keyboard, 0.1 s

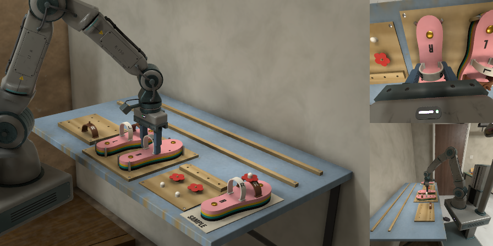R -88 663 1477, 1 100 1, -66 0 75, 54. Base. Camera 719, 1 37 93, 100 -3 0

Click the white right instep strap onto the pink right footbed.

> f2 x13
